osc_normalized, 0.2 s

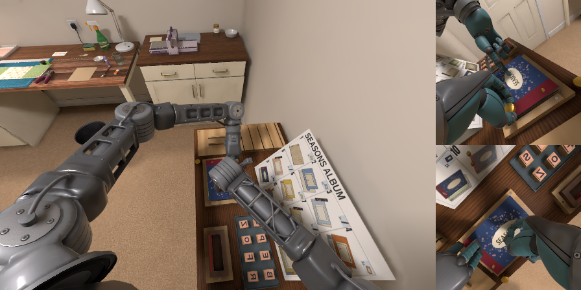R 422 274 73, 37 75 -55, -24 -50 -83, 0, tips 33 78 94, 29 110 121, 5 40 64, -10 37 58. L 513 308 31, 0 -1 -100, 63 78 -1, 16, tips 16 -31 124, 24 -62 125, 7 -63 125, -10 -41 57. Base. Head 48 55. Camera 209 54 687, 39 43 -81, 74 -67 0

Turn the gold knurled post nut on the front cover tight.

[0.000, 0.000, 0.000, 0.000, 0.000, 0.000, 1.00, 0.000, 0.000, 0.000, 0.000, 0.000, 0.000, 0.000, 0.000, 0.000, 0.000, 0.000, 0.000, 0.002, 0.000, -0.001, 0.000, 0.002, -0.662, 0.98, -0.001, 0.043, 0.016, 0.002, -0.018, 0.004, -0.001, -0.017, 0.009, 0.000, 0.000, 0.000, 0.000, 0.000, 0.000, 0.000, 0.000]
